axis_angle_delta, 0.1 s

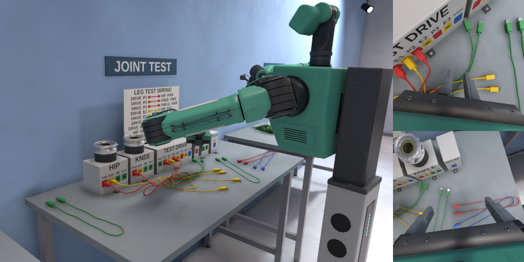R 553 -258 292, 37 1 -93, 0 -100 -1, 110. L 577 70 97, 29 -23 -93, -65 -76 -1, 22. Camera -418 1121 537, 67 -71 -22, -72 -70 4

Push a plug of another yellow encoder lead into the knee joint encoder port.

right position: 0.0 -0.1 0.0; rotation: -0.56 -0.78 -0.27 0.2
left position: -3.0 -2.2 -0.5; rotation: 0.00 0.03 -1.00 25.1
